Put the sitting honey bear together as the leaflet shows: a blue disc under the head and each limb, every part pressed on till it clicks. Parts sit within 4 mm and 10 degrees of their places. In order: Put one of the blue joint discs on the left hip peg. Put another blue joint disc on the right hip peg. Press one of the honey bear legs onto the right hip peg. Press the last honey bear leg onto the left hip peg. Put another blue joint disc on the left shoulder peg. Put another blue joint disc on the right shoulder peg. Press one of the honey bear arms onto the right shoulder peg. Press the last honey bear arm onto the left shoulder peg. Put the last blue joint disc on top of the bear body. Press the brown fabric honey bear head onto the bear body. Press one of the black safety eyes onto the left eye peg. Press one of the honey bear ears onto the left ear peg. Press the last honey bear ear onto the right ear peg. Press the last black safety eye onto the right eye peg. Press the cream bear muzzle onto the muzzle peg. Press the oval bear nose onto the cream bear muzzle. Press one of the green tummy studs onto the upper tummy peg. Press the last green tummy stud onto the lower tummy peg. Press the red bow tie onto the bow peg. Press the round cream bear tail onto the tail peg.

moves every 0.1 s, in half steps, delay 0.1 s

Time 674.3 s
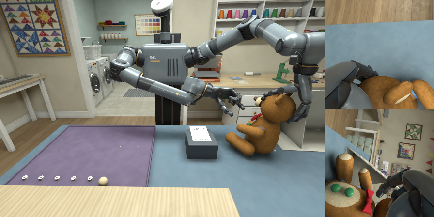C525 R578576406552549430584483551046t516504624i527588625m506544575r487540568e448537439 L610565387460580546447440560096t517515621i529396623m506394623r483403621e610495469

R500504494
hold
hold
Ri500501500m500500501
Rt500496500i500505500m500501511
Rt501490500i501512500m500513533
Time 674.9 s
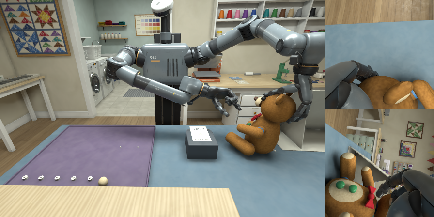C525 R575576405551550430585484550045t516504624i527588625m506544575r487540567e446536439 L610565387460580545447440560096t517515621i529397623m506394623r483403621e610495469

Rt501486499i501515499m500544546
Rt501487498i501509499m500558537
Ri501506498m500544517
Rt500497499m500526501
hold
